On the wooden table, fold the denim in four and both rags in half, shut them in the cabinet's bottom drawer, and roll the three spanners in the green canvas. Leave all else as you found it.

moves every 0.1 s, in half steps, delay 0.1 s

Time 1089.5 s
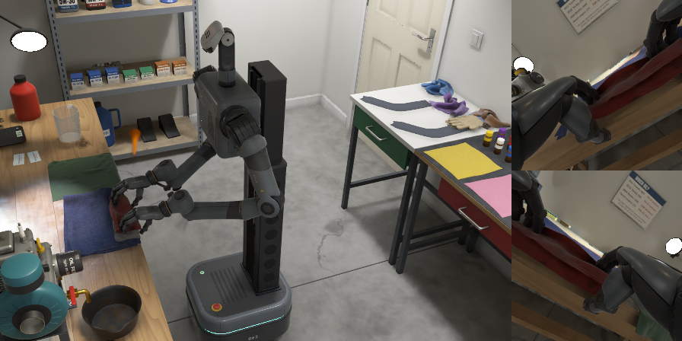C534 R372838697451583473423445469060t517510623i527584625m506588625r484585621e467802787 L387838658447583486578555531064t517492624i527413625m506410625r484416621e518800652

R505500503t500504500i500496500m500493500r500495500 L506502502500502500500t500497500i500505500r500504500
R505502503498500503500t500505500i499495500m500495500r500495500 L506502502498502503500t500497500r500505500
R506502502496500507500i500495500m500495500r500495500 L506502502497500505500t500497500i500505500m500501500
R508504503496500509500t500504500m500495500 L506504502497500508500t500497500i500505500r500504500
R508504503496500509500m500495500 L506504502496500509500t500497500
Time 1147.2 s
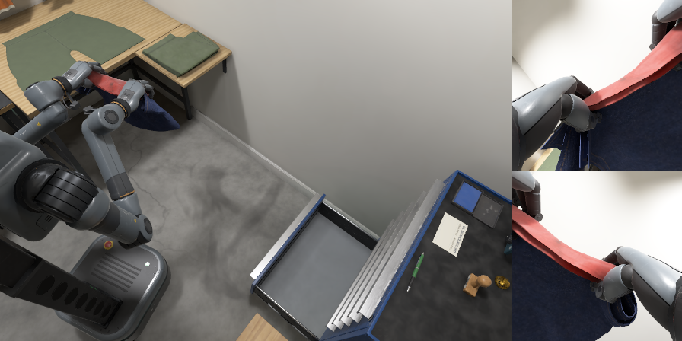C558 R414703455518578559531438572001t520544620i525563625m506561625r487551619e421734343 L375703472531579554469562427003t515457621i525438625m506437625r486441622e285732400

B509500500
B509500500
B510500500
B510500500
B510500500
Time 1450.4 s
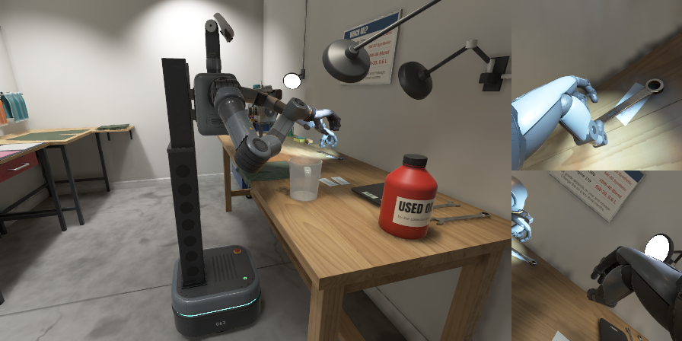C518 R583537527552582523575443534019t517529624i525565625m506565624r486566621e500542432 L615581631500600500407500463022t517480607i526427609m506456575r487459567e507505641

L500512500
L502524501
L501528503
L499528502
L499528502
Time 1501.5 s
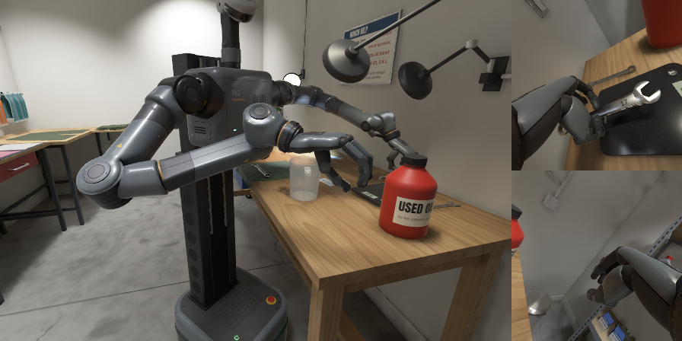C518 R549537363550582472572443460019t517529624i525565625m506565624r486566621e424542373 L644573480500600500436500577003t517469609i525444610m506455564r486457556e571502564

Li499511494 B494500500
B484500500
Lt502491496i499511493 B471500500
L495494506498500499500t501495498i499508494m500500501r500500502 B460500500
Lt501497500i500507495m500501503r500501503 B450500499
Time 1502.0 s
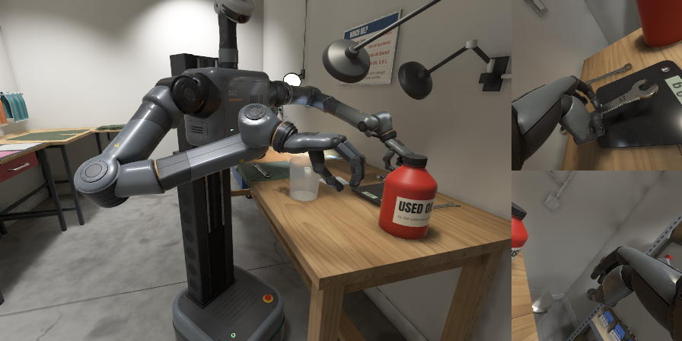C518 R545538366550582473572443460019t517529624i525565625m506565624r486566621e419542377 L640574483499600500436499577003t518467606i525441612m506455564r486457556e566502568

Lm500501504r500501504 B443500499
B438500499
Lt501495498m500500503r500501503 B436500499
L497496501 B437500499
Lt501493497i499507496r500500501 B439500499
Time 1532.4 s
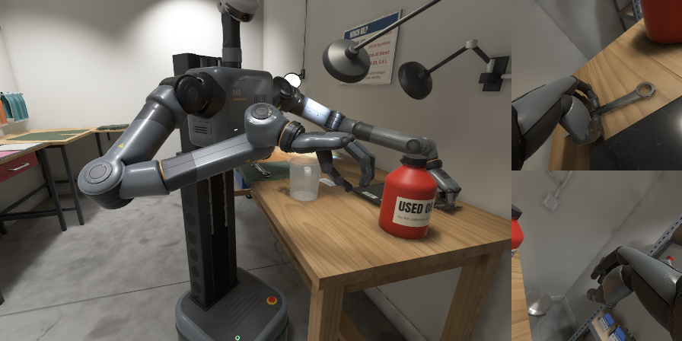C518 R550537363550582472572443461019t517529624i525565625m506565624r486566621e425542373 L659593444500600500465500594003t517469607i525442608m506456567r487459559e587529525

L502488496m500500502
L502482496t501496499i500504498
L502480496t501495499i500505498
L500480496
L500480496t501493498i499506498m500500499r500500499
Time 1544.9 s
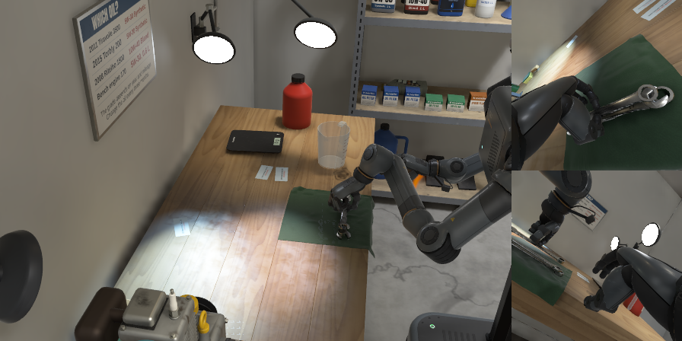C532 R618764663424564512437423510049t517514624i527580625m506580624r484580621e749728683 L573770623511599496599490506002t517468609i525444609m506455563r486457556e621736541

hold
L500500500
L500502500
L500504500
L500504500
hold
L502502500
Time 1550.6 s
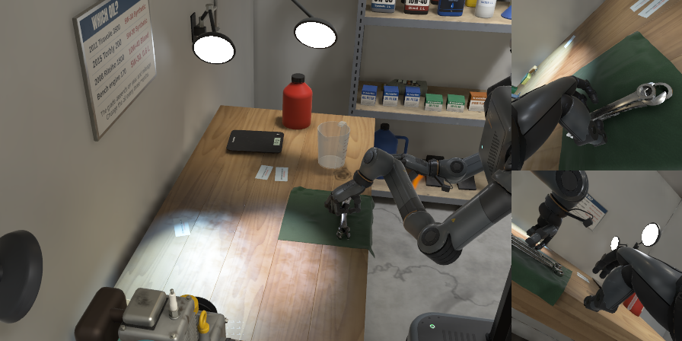C532 R618764663424564512437423510049t517514624i527580625m506580624r484580621e749728683 L574772624509599496600491504019t517478608i526429609m506457575r487460566e622737541

L500470498502504506500
L500470500502504506500
L502470496502504508500t500503500i500498500
L510472476502506512500
L518476454502508516500
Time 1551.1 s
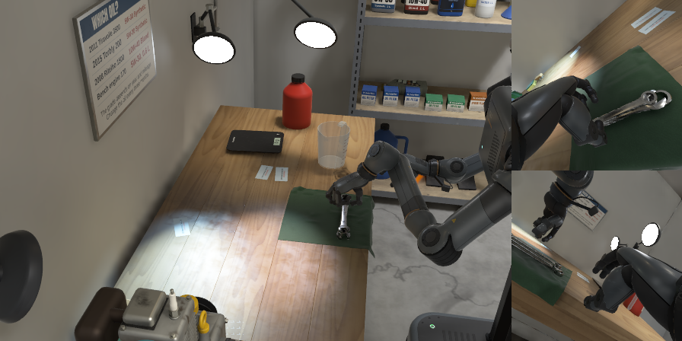C532 R618764663424564512437423510049t517514624i527580625m506580624r484580621e749728683 L574764623502600498600498499022t517480608i526427609m506457575r487460566e621736539

L520476442502510518500
L520476442502510518500e523490422
L518478442502510520500e525484422
L518478444502508520500e529484424
L520478444502508518500e533480424
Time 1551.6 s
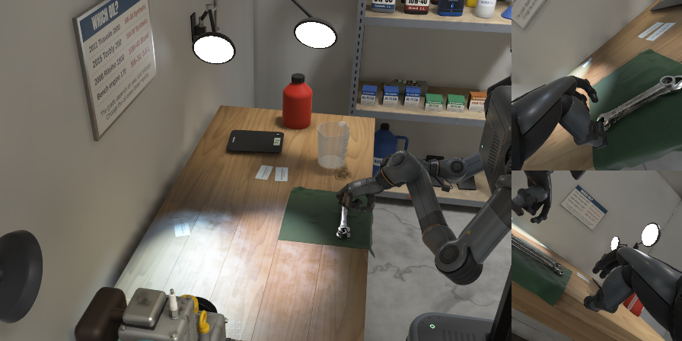C532 R618764663424564512437423510049t517514624i527580625m506580624r484580621e749728683 L578757608484599501598516491024t517482608i526426609m506457575r487460566e627734520

L518478448502508516500
L510488466502506510500
L502496488500502504500
hold
hold
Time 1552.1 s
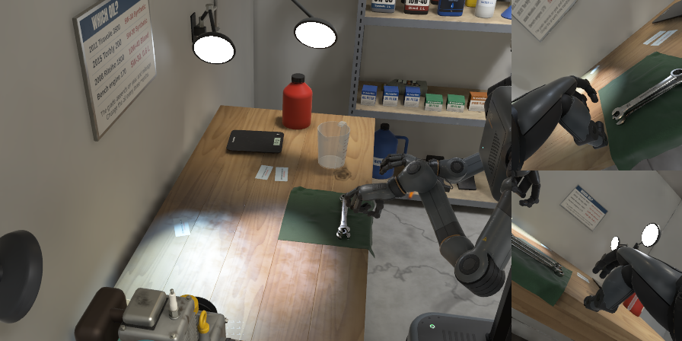C532 R618764662424564512437423510049t517514624i527580625m506580624r484580621e749728683 L581754598474597503596526486024t517482608i526426609m506457575r487460566e634730505

hold
hold
Lt500500501i500499502
Lt500505507i500492509m500499511r500501505
Lt500515514i501480515m500488532r500499524
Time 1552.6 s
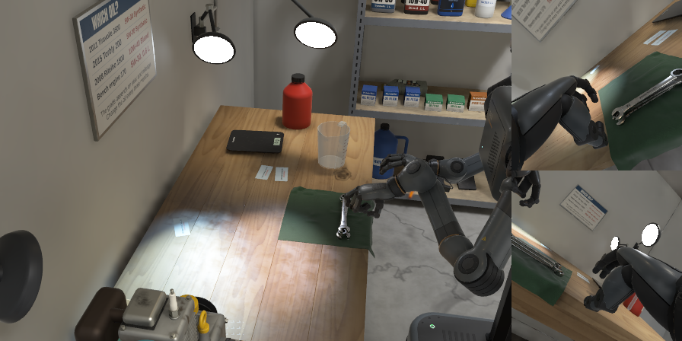C532 R618764663424564512437423510049t517514624i527580625m506580624r484580621e749728683 L580754599474597503596526486024t517482608i526425610m506457575r487460567e634730506

Lt500526513i502474512m500458546r499473549
Lt500525508i502480506m500445539r496446550
Lm500453518r495436530
Li501495499m500474503r497461508
Lt501503499m500486499r498482498
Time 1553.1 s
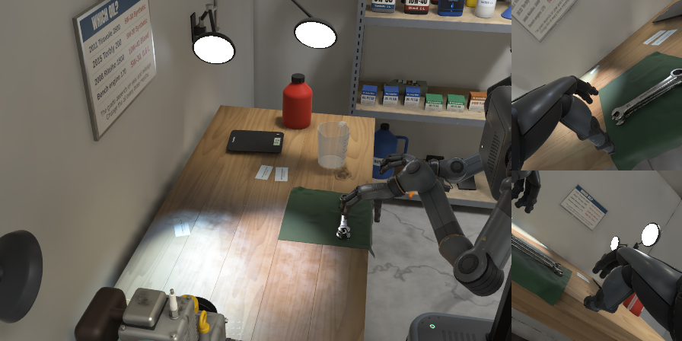C532 R618764663424564512437423510049t517514624i527580625m506580624r484580621e749728683 L580754599474597503596526486094t517510623i529397624m506403625r483406623e634730506

Lr499492498
hold
Lt500501500
hold
hold
R498502492500500502500t500498500i500502500m500502500r500502500 L516510492502502512500t500498501i500502501m500502500r500503500
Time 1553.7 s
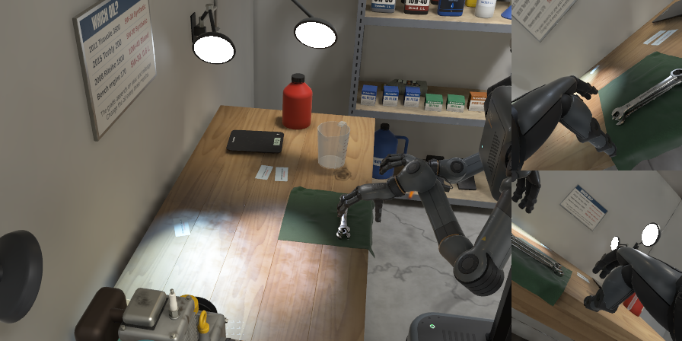C532 R618764663424564512437423510049t517514624i527580625m506580624r484580621e749728683 L580754599474597503596526486096t517513622i529394624m506393625r482394621e634730506

R496504482500502502500t500492500i501507500m500507500r499507500 L530520484504502526500t500492502i499507501m500508500r501509500
R496506478500502504500t500490500i501510500m500510500r499510500 L538524480506502532500t500489502i499511501m500512500r501513500
R496504478502502504500 L538522482506504530500t500486501i499512500m500512500r501513500
R496506480500502504500 L536524484506504530500i500504500m500505500r501506500
R494506480500502504500r500501500 L534524482504504530500i500505500m500505500r500504500
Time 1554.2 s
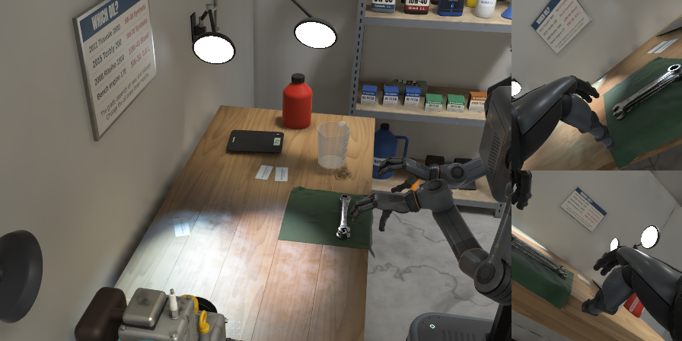C532 R617765658422562514439421510068t517505624i527589625m506589624r484590621e747731681 L588758595452588508586548486079t517502624i528407625m506405625r483408621e644730498

R494506480500502504500 L534524482504504530500m500504500e532490476
R496504478500502502500 L534526482506504530500t499504499i500501500m500501500e526492482
R496506478500502502500 L534526482506504530500t500496500i500506500m500505500e524496486
R494506480502504504500 L534524482506504530500t500499500i500501500m500501500e522498490
R494504480 L532524482506504530500t500491500i500504500m500502500e518502496
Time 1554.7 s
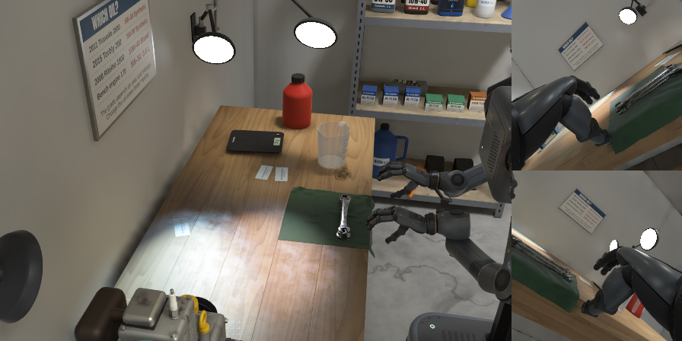C532 R615767653421559516442419512070t517504623i527590625m506590624r484590621e745735677 L596764590430570514569572487069t517497624i527412625m506410625r484410621e653729493

R496508482500502506500t500501500r500499500 L530526484504502530500t500503499i500499500r500501500e514508502
R500518488502502516500i500499500m500499500 L522530490506502530500t500502500i500501500m500501500
R504528494506500528500 L512532496506502532500t500503499i500499500m500501500
R506534500508500532500 L506534500506500532500i500499500m500501500
R504536500508500534500 L504534500506500532500m500499500
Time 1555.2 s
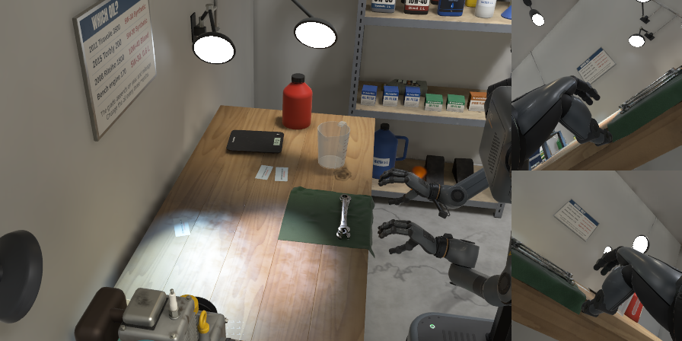C532 R615771649413545519456411510068t517504623i527589625m506589624r484589621e740739678 L602771587413545519544589490068t517496624i527412625m506411625r484410621e656732494

R504536498508500534500 L504534500508500534500m500499500
R504534498508500532500 L504536498508500534500
R504534498506500532500e442530502 L504536498506500532500
R502532498506500532500e432530506 L500534500506500530500
R490524502506500524500e436522508 L490524504504500522500
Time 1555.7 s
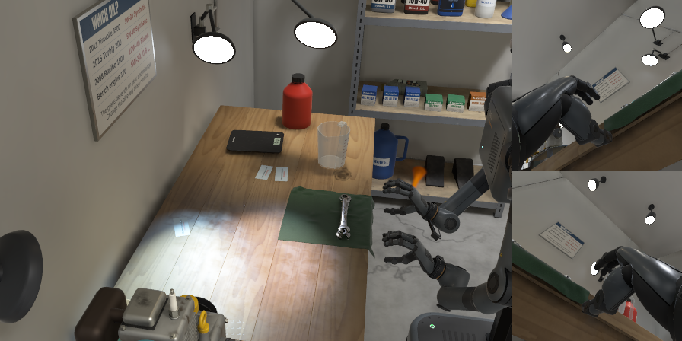C532 R616780649403514521486401503068t517504623i527589625m506589624r484589621e726747680 L603780587403514521514599497068t517496623i527411625m506411625r484411621e656742505

R478514504504500514500e444516510 L478514506502500514500
R472508504502500510500e448510510 L472508504502500510500
R472508504502500508500 L472508504502500510500
R472508506502500508500 L472508506502498510500
R474508506502500510500 L474508506502498508500
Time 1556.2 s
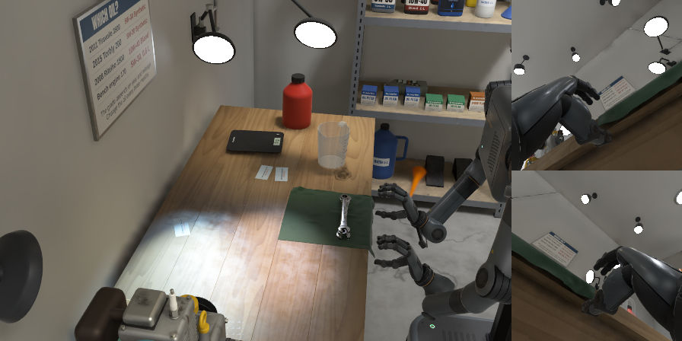C532 R609783650402499521501400500068t517504623i527589625m506589624r484589621e709752681 L596783588402499521499600500068t517496623i527411625m506411625r484411621e652747516

R484504504 L484506502500500504500
R494500500
L502500500500500500500
hold
hold
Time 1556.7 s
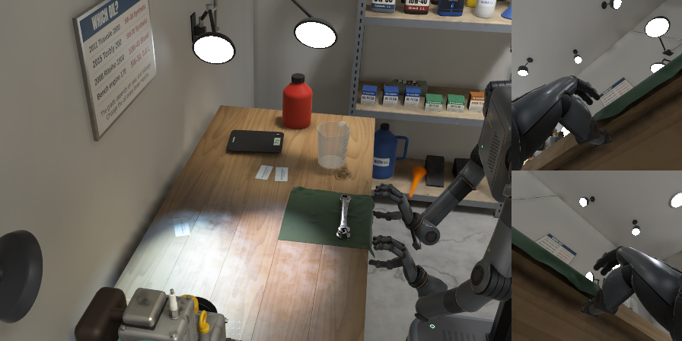C532 R607783651402496521504400499068t517504623i527589625m506589624r484589621e706753680 L594784589402496521497600501068t517496623i527411625m506411625r484411621e651748518

hold
R500502502
hold
R500500502
hold
hold
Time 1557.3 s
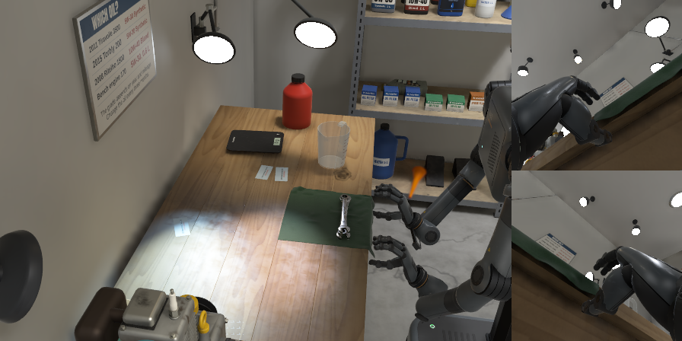C532 R607784651402497521503400499068t517504623i527589625m506589624r484589621e706753680 L594784589402497521497600501068t517496623i527411625m506411625r484411621e651748518

hold
R500494500t500502500r500498500 L498494500t500496501m500501500r500502500
R500490500t500508500i500496500m500498500 L496488500t500492501i500503500m500502500
R498488500t500502500i500499500m500499500 L496486500t500497500i500501500m500501500
R498488498t500508500i500495500m500497500r500497500 L498488500t500493500i500503500m500502500r500504500
R500490498t499500500i500498500 L500490500t499500500i500503500m500504500
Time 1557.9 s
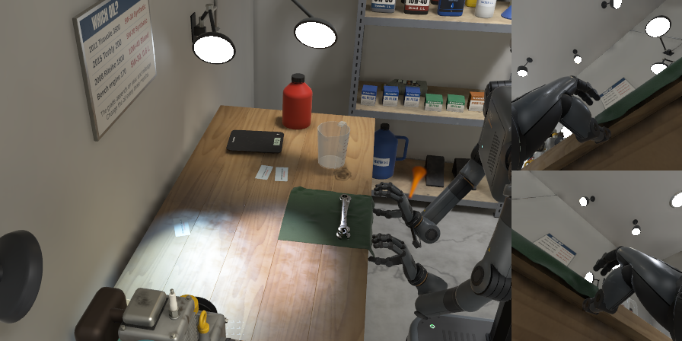C532 R607781651402497521503400499062t517509624i527587625m506588624r484587621e707752681 L593781589402497521497600500061t517491624i527413625m506412625r484413621e651747516

R502490500t500505500m500499500r500495500 L502490500t500492500i500505500m500503500
R502492500t500498500m500498500r500499500 L502492500t500502500i500501500
R502494500t500501500i500497500m500497500r500498500 L502494498t500496500i500502500m500501500r500504500
R504492498t500501500i500499500m500499500r500496500 L504494498t500489499i500506500m500504500r501506500
R508492498t501510500i500495500m500498500 L508494498t500500499i500501500m500501500r500503500
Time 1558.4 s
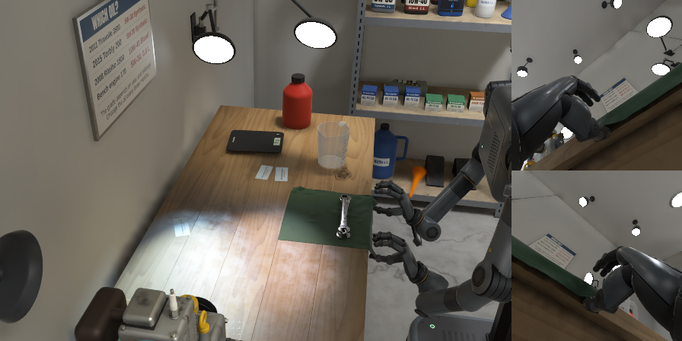C532 R607779651402497521503400499056t517511624i527583625m506585624r484583621e708752682 L594779589402497521497600500052t517485624i527418625m506416625r484419621e651746515

R510494498t500501500i500499500r500498500 L510492498t500494499i500505499m500503499r500505500
R508494498t500508500i500494500m500496500r500496500 L510492498t500504500i500501500m500503500r500501500
R506492498t500499500i500498500m500498500r500498500 L508492500t500499500m500501500r500504500
R506492498t500501500m500499500r500497500 L506492500t500503500m500503500r500499500
R506492500t500497500i500499500m500497500r500501500 L506492498m500502500
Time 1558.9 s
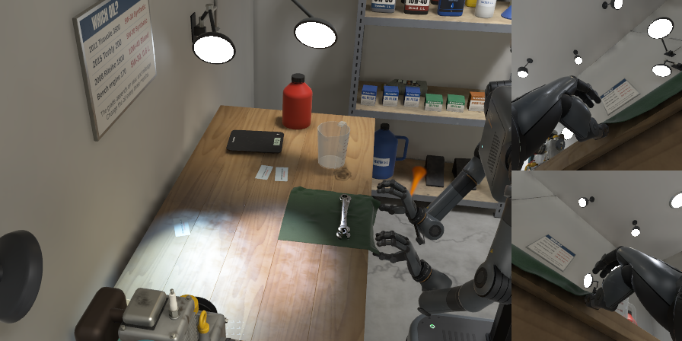C532 R609777650402497521503400499047t517517624i526579625m506582625r485578621e710751683 L596777588402497521497600500046t517483623i526421625m506419624r485423621e651745513

R506492500t500501500i500497500r500497500 L506492498t500499500i500503500m500503500r500502500
R504492500500500498500m500495500 L502492500i500502500m500500501r500504500
R502492500500500496500t500501500i500499500m500499500r500496500 L500492500500500498500t501489499i500506499m500502500r500505500
R500492500498500496500t500507499i500496499m500498499r500496500 L498492500500500496500t500499500i500501500m500501500r500502500
R500492500498500496500t500501500i500499500m500498500r500501500 L500492500500500496500t500491499i500506499m500504499r500504500
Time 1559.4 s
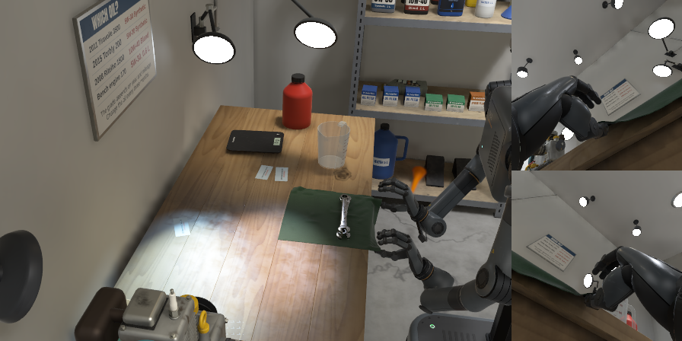C532 R610775650402499521501400499043t517517624i526576625m506578625r485575621e712750684 L597775588402498521498600500039t517479623i526425624m506422625r485426621e652744511

Rt500504500i500497500m500498500r500497500 L500496500500500496500t499504501i500499500m500502500r500498500
Rt500498500i500501500r500502500
Rt500498500m500499500 L500500500500500500500
Lr500499500
hold
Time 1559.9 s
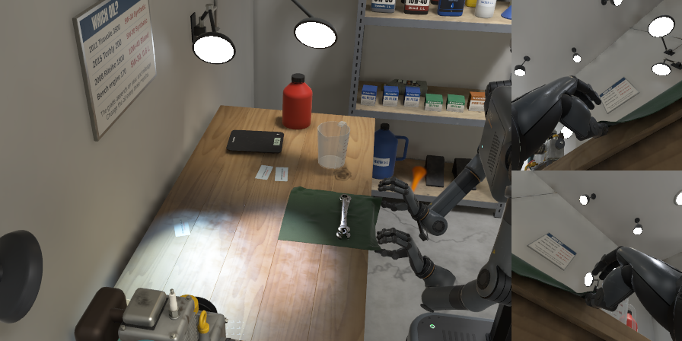C532 R610774650402500521500400500040t517519623i526575624m506576624r485575621e713749685 L597774588402500521500600500041t516481624i526425624m506424625r485424621e652744510

Rt500503500i500498500m500498500r500497500 Lt500497500i500502500m500503500r500502500
R498502500t500508500i499492500m500492500r501491500 Lt500494500i499507500m500508500r501508500
R498504500500500498500t500503500i500499500m500499500r500495500 L500502500500500498500i499510500m500510500r501510500
R498504500t501514497i499493499m500496499r500496500 L500504500t500495500i500504500m500505500r500505500
R500504500500500498500t500502500i500498500m500497500r500497500 L500504500498500498500t500495500i500504500m500504500r500504500
R500504500500500496500t500502500i500497500r500496500 L500504500498500498500t500498500i500500501m500501500r500503500
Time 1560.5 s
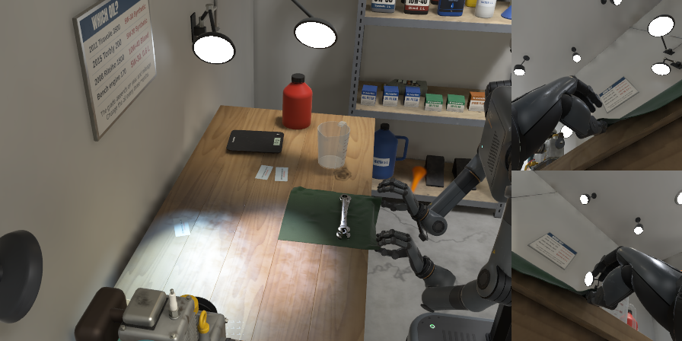C532 R610775650402501521499400500030t517524623i526571624m506572624r485569621e713750685 L597775588402501521501600500027t516476624i525433624m506433625r486433621e652744510

R500504500t499499502i500498501m500496501 L500504500t501494498i500504499m500503499r501506500
R500504500t500499500m500499500r500498500 L500504500500500498500t500498500i500501500m500501500r500501500
R500504500498502498500t501511498i500494499m500497499r500497500 L500504502500500496500t501494499i500504499m500502500r500504500
R500504500t500502500i500498500m500498500 L500504502t501485496i499508498m500504499
R500504500500500498500t500503500i500495500m500496500r500495500 L500504500498500498500t500498500i500503500m500504500r500505500
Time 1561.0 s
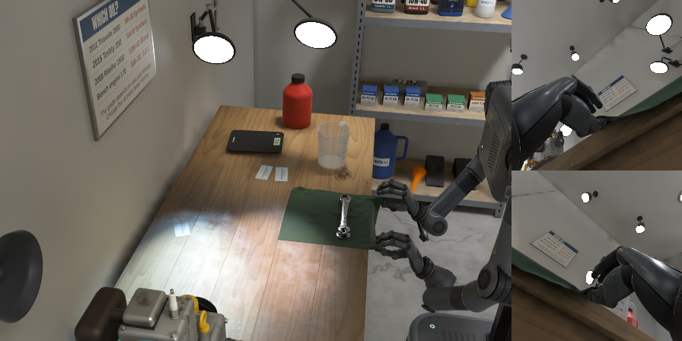C532 R610776650402503521497400501021t517529623i525566625m506567624r486565621e713750685 L597776588402503521503600499019t517470623i525435624m506435624r486436621e652744510

R500504502t499500501m500496500r500495500 L500504500t499500501i500502501m500505500r500505500
R500504502500500498500t500502500i500495500m500495500r500495500 L500504500500500498500t499504503i500500502r500505500
R500504500500500496500t500503500i500495500m500496500r500495500 L500504500t500500501i500503500m500504500r500505500
R500504500t500504500i500495500m500496500r500495500 L500504500500500498500t500496500i499505500m500505500r500505500
R500504500498500498500i500495500m500495500r500495500 L500504500500500496500t500494500i499506500r500505500
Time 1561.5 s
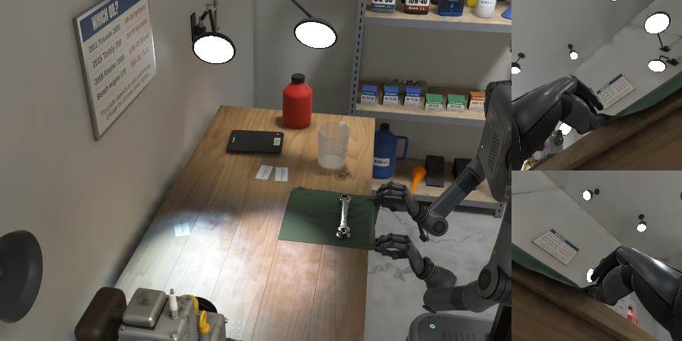C532 R610777650402505522495400501011t517533623i525560625m506561624r486558621e714749685 L597777588402505521505600499009t517466624i525440625m506441624r487444621e652744510

R500504500498500498500t500503500i499495500r500494500 L500504500m500505500r500505500
Rt500504500i499495500m500496500r500494500 Lt500496500i499506500m500505500r500505500
Ri499494500m500495500r501494500 Lt500495500i499506499m500505500r500504500
Rt500504500i499494499m500495500 Lt500495500i499507499m500505500
Rt500504500m500495500 Lt500494500m500505500
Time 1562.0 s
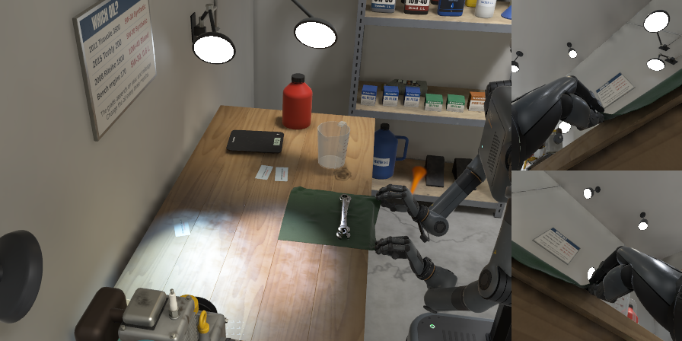C532 R610778650403507521493400502000t517538624i524553625m506554625r487549621e714749685 L597778588402507521506600499000t517461624i524447625m506448625r487451621e653744510

Rt500505500i500495499m500495500 Lt501490497i499507498m500503499
Rt500506500m500496500 Lt503474490i499515494m500508496
Rt501511496i499492497m500497498 Lt506462480i498523489m500512493
Rt503527489i499484493m500492496 Lt507459478i498524488m500513493
Rt506539480i498477489m500488494 Li498524488m500513493
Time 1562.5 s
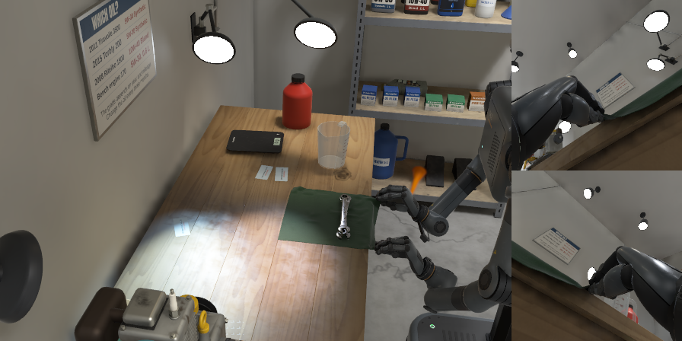C532 R610778650403507521493400502000t516538625i524550625m506550625r487548621e714749685 L597778588402507521506600499000t515458624i524449625m506450625r487452621e653744510

Rt507541478i498477488m500488493
Rt507540479m500489494 Lt507462479
hold
hold
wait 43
R496490502498500492500 L496488500498500492500
